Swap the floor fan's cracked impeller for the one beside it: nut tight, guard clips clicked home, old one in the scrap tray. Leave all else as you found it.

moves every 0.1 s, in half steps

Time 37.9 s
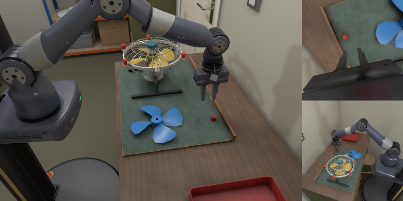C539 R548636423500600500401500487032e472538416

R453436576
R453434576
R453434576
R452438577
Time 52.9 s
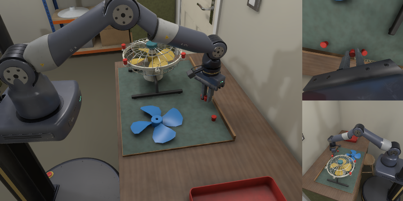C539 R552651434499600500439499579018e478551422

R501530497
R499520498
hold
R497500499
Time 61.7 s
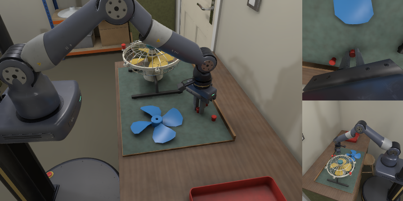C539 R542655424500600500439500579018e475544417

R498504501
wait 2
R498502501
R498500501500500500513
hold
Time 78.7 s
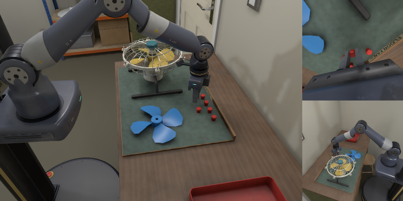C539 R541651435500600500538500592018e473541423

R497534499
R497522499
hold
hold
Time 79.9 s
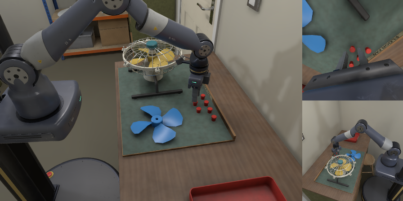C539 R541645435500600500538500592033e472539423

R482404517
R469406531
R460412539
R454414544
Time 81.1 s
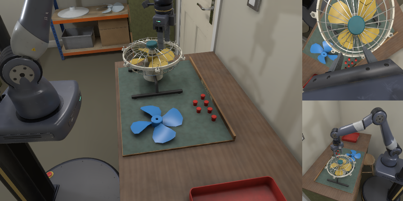C539 R508602470500600500537500593062e440510432

R436486566
R448488554
R463492537
R477494520
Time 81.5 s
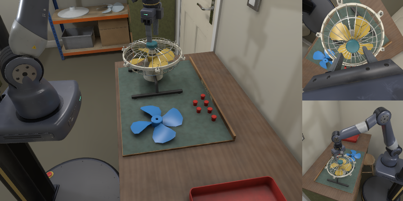C539 R499600480500600500537500593062e434508435

R489496509
hold
hold
hold
R498508497
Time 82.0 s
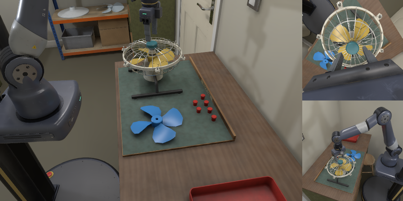C539 R498600481500600500537500593062e433508436

R499520498
R499532498498500501500
R499536498
R499530498
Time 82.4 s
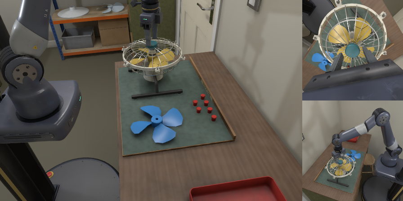C539 R498606481499600500537501593062e435509437

R501518497
hold
R498502497
R496498497500500500460
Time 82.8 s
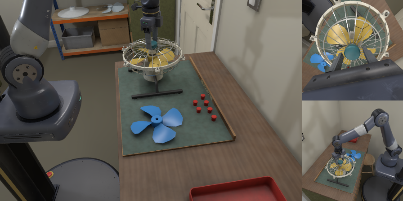C539 R498609481500600500537501593062e436510438

R499498498500500500460
R499498498500500500460
R498500497500500500460
R498498497500500500490
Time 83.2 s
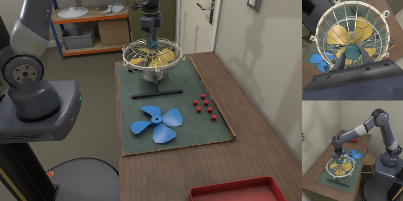C539 R498609481499600499537501593047e436510438

R499498498500500500490
R499498498500500500490
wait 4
R498484497
R498466497
R498446497
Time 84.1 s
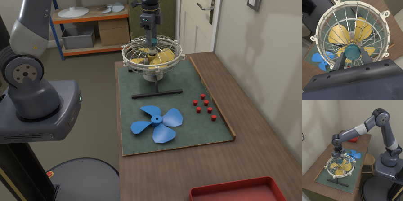C539 R498604481499600499537501593047e435509437

R503436494502500499500
R521452479502496499500
R541472463501494497500
R563490444500492496500
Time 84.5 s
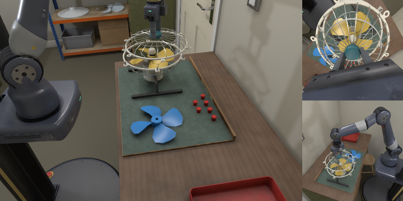C539 R504596476501600500534500594047e435508434

R577494432502490495500
R581496427502490495500
R581498427499490494500
R581498427499488494500
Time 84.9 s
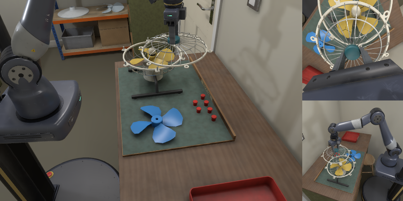C539 R522596461504600500527498596047e443511430

R583498426501488493500
R583496426501488493500
R581496427499490494500
R581496427499490494500
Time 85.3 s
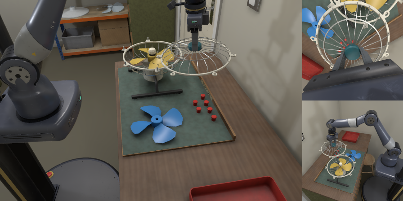C539 R540596445508600501518497598047e453518425

R580498430499490494500
R571498435499490494500
R559504446499492494500
R536526466500494496500
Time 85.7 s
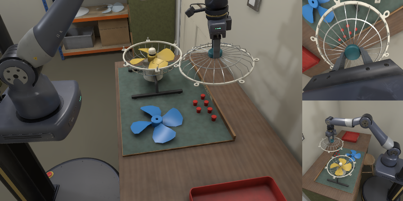C539 R555597433512599501511497599047e464527420

R516554484
R504582495
R499598498
R497606499
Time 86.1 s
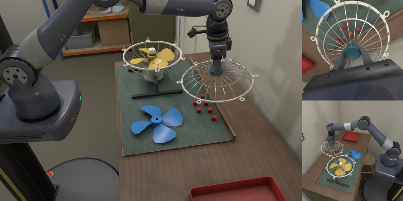C539 R557616432512599501510497599047e468533419

R497602499
R497594499
R497582499
R499560498
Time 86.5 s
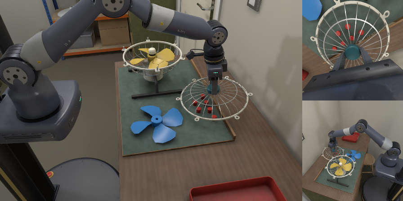C539 R556636432512599501510497599047e473540420

R499542498
R497524499
R497516499
R497506499
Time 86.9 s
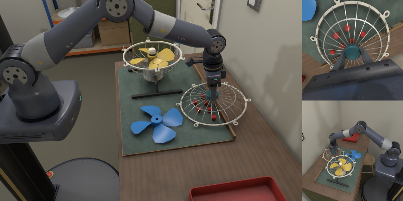C539 R556642432512599501510497599047e475543420

hold
hold
R499500498500500500515
hold
hold
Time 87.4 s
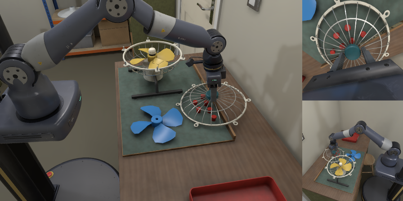C539 R556642431512599501510497599060e475544420

R498496501
R498484501
R496466500500502500483
R490444506502506499500
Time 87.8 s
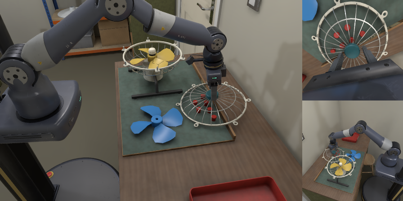C539 R556639432512599501511497599062e474542420

R478430514503510501500
R463432528502520503500
R449442540502530503500
R441448547504536503500
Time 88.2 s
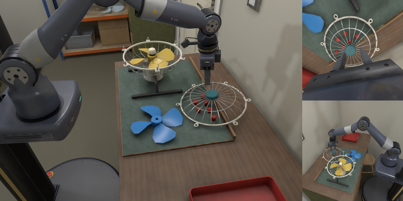C539 R549625438511599501525496597045e466531422

R440448548505536504500
R441448547503536505500
R443450546503534505500
R441456547503534505500
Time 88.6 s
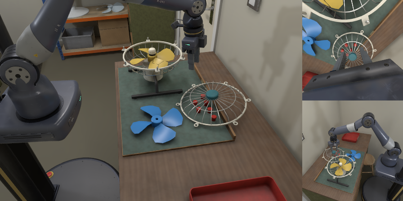C539 R537614448509600501550495586045e457521426

R441464547503534505500
R441474547502536503500
R441484547502536503500
R441492547503536505500
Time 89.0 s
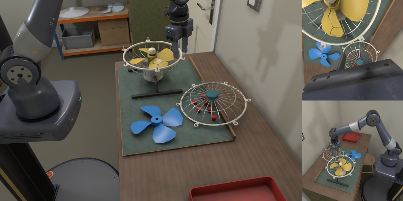C539 R525609459506600500571495570045e448515430

R441496547503536505500
R441498547502534503500
R441498547502534503500
R443498546502536503500
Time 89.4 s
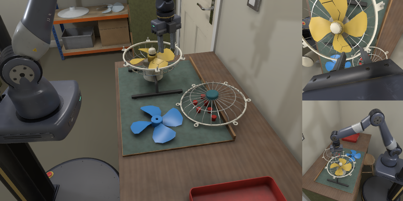C539 R512608469503600500587497549045e442512433

R442498544500536504500
R446498542500532504500
R453496538502528503500
R465498527501522502500
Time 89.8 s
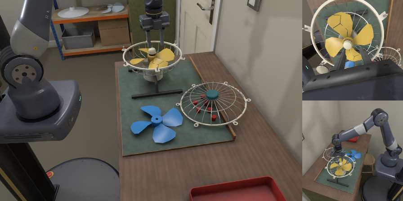C539 R501608479501600500597499526045e437510437

R477498515501514502500
R490498506
hold
R499498498500500500500
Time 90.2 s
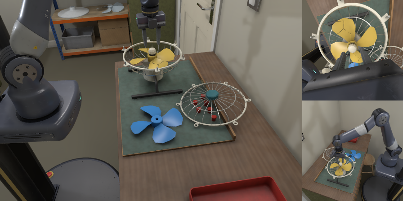C539 R498608481500600500598500520045e436509437

hold
R499500498
R499510498
R498520497
R498532497
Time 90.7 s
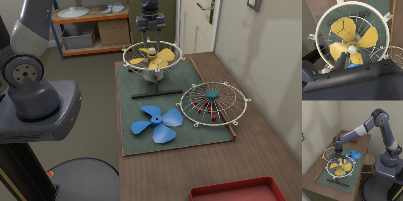C539 R498611481500600500598500520045e436510438

R499536498
R499530498
R499520498
hold
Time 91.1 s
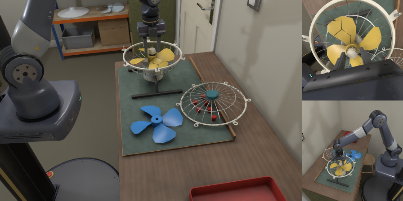C539 R498617481500600500598500520045e439512440

hold
R498498497500500500460
R498498497500500500460
R499498498500500500460
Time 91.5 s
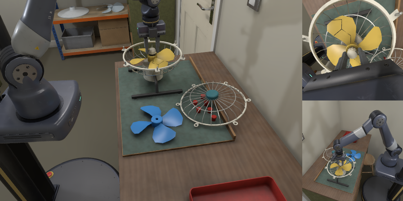C539 R498617481500600500598500520032e439512440

R499498498500500500465
hold
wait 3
R499494498500484500500
R499492498500464500500
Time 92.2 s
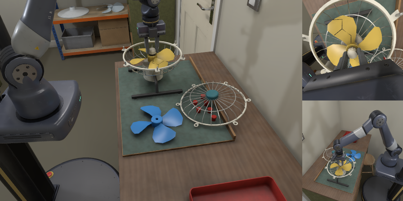C539 R498617481500600500597500524031e439512440

R499492498500434500500
R499490498500410500500
R499492498500398500500
R499492498500398500500
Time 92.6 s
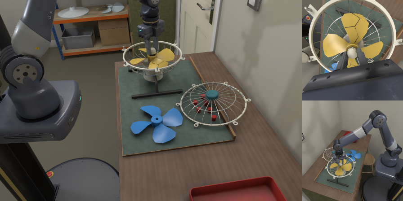C539 R498617481500600500566500575031e439512440

R499492498500398500500
R499492498502398499500
R499492498502396499500
R498492497501396497500
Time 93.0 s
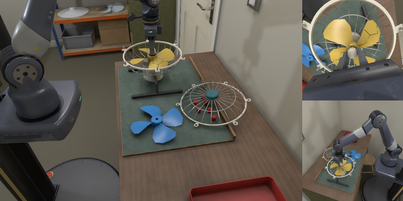C539 R498617481500600500496500600031e439512440

R498492497502396499500
R498492497500396500500
R498492497500398500500
R498492497500398500500
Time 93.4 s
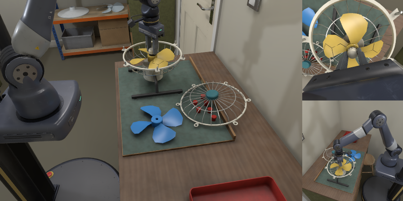C539 R498617481500600500428500569031e439512440

R498492497499396498500
R498492497499396498500
R498492497499398498500
R500492496499398498500
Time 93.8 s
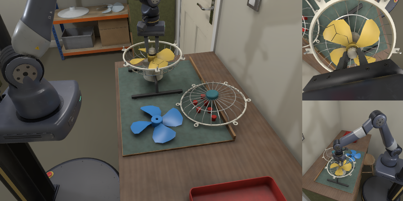C539 R498617481500600500400500500031e439512440

R500492496501396497500
R500492496501396497500
R500492496499396498500
R500492496499396498500
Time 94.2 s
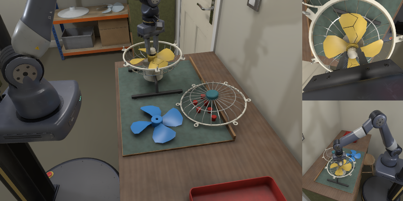C539 R497617481499600500428499430031e439512440

R500492496501398497500
R501492497501396497500
R501492497501396497500
R501492497501402497500
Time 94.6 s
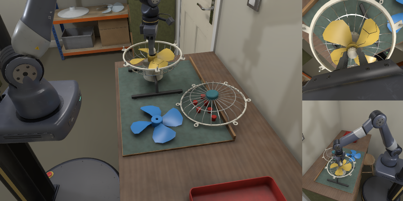C539 R497617481499600500497500400031e439512440

R501492497501422497500
R501492497501446497500
R501492497501470497500
hold
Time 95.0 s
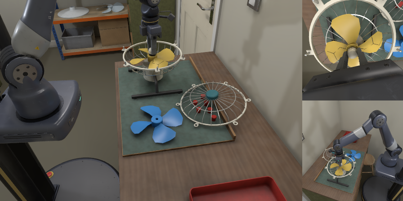C539 R497617481499600499539500408031e439512440

hold
R501492497502500499510
R501492497502500499509
hold
